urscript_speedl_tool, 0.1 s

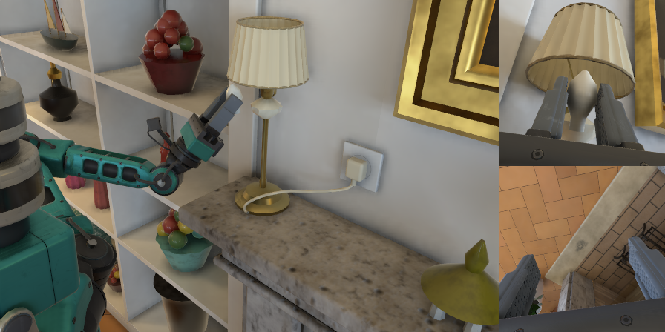R 182 542 129, 0 100 0, -3 0 100, 94. L -29 276 819, 62 -76 18, 29 1 -96, 31. Camera 1659, 1 46 89, 100 -2 0

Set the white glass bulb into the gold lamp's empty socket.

speedl(in_tool([0.000, 0.000, 0.000, 0.00, 0.00, 0.00]), a=5) # right
rq_move(0) # right
speedl(in_tool([-0.007, 0.034, 0.032, 0.37, 0.17, 0.35]), a=5) # left
rq_move(180) # left
